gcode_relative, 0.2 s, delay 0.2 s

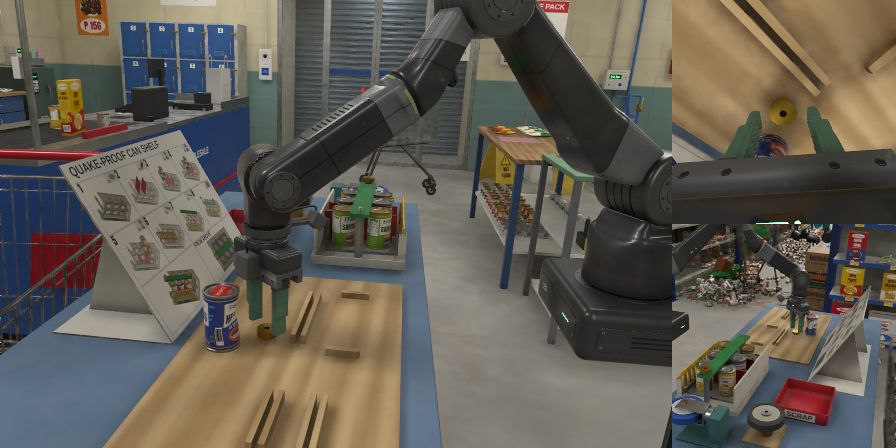R 655 195 42, 0 0 -100, -74 67 0, 50. Base. Camera 487 913 419, 9 -95 -29, -99 -11 4

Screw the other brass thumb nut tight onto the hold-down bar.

G91 G1 X-0.6 Y0.2 Z-1.6 A0.0 B0.0 C0.0 S9.8
